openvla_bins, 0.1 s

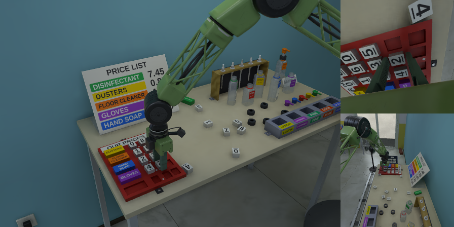R -36 186 1032, 2 85 52, 49 45 -75, 43. Base. Camera 1540, -2 -85 -52

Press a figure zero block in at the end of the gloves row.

128 128 128 128 128 128 105 128 128 128
